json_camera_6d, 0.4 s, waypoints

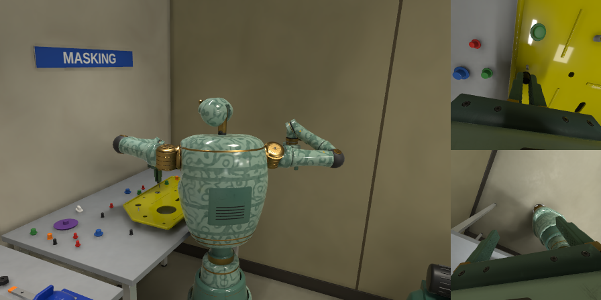R 355 82 1880, -3 97 25, 37 24 -90, 110. L -392 173 2003, -2 97 26, 91 13 -39, 12. Base. Camera 794, 3 -97 -26
{"right": {"position": [0.355, 0.082, 1.880], "rotation": [0.929, -0.067, 0.363, 0.368, 0.239, -0.898], "gripper": 0.110}, "left": {"position": [-0.392, 0.173, 2.003], "rotation": [0.412, -0.224, 0.883, 0.911, 0.127, -0.393], "gripper": 0.012}, "base": [0.000, 0.000, 0.000]}

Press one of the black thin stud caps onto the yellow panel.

{"right": {"position": [0.355, 0.082, 1.880], "rotation": [0.929, -0.066, 0.365, 0.370, 0.240, -0.898], "gripper": 0.110}, "left": {"position": [-0.390, 0.179, 2.010], "rotation": [0.413, -0.224, 0.883, 0.911, 0.128, -0.393], "gripper": 0.000}, "base": [0.000, 0.000, 0.000]}
